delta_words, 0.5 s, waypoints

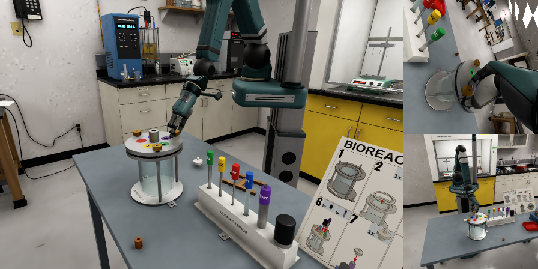R -84 274 762, -31 95 9, -38 -4 -93, 22, tips 15 21 124, 15 73 126, 6 44 74. Base. Camera 478, 0 35 94, 100 -1 0

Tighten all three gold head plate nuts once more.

R right 0 tipaway 0 close 11t500506500i501488500m500500500 B500500500
